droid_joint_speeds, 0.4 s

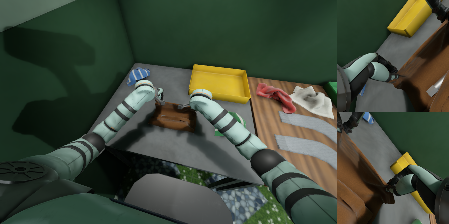R joints 49 12 -44 85 36 -92 77, 550 11 854, 6 1 -100, 99 14 6, 0, tips 14 32 105, 18 42 105, 4 36 104. L joints 31 27 -20 100 44 -90 54, 550 189 853, 5 -1 -100, -99 9 -5, 0, tips 11 -36 104, 19 -41 105, 3 -42 105. Torso joints 265. Base. Head 14 49. Camera 122 20 1382, 56 16 -81, 25 -97 -3

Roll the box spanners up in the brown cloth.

[-0.19, 0.01, 0.01, 0.44, -0.05, -0.32, 0.16, 1.00, 0.000, 0.000, 0.000, 0.000, 0.000, 0.000, 0.000, 0.000, 0.000, -0.21, 0.05, 0.04, 0.43, 0.01, -0.18, 0.13, 1.00, 0.000, 0.000, 0.000, 0.000, 0.000, 0.000, 0.000, 0.000, 0.000, 0.000, 0.000, 0.000, 0.000, 0.00, 0.00]
